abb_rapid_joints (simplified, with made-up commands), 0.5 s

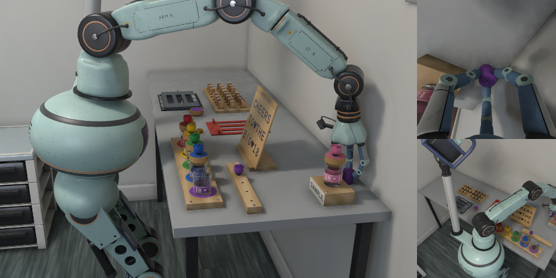R joints 23 63 59 7 46 -27, 613 -259 38, 11 0 -99, 99 0 11, 30, tips 0 -21 147, 21 12 147, -20 12 147. Torso joints 290. Base. Camera 37 -1360 594, 16 92 -37, 99 -17 1
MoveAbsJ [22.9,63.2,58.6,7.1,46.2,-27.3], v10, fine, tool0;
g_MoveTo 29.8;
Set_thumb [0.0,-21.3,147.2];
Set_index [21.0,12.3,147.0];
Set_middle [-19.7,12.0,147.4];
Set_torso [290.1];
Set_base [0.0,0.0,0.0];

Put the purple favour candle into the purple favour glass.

MoveAbsJ [23.1,60.4,60.7,7.1,47.0,-27.4], v50, fine, tool0;
g_MoveTo 13.0;
Set_thumb [0.0,-10.6,141.6];
Set_index [6.8,4.2,140.2];
Set_middle [-5.4,2.8,139.9];
Set_base [-0.1,-0.1,0.0];
